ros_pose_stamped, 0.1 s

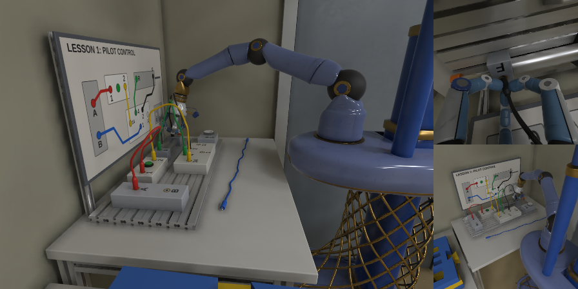R 709 -173 74, 26 11 -96, 62 75 25, 10, tips 0 -14 132, 11 7 131, -11 5 131. Base. Camera 375 848 378, 12 -94 -32, -99 -12 -1
pose: {position: {x: 0.7094, y: -0.1727, z: 0.0744}, orientation: {x: 0.343, y: 0.928, z: 0.098, w: 0.106}}
gripper: {position: 0.0100}
thumb: {thumb_x: 0.0000, thumb_y: -0.0141, thumb_z: 0.1319}
index: {index_x: 0.0109, index_y: 0.0070, index_z: 0.1307}
middle: {middle_x: -0.0107, middle_y: 0.0051, middle_z: 0.1306}
base: {forward: 0.0000, left: 0.0000, turn_left: 0.000}

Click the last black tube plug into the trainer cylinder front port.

pose: {position: {x: 0.7095, y: -0.1728, z: 0.0766}, orientation: {x: 0.343, y: 0.928, z: 0.098, w: 0.107}}
gripper: {position: 0.0000}
thumb: {thumb_x: 0.0000, thumb_y: 0.0019, thumb_z: 0.1207}
index: {index_x: -0.0079, index_y: -0.0046, index_z: 0.1155}
middle: {middle_x: 0.0080, middle_y: -0.0039, middle_z: 0.1154}
base: {forward: 0.0001, left: 0.0000, turn_left: 0.000}
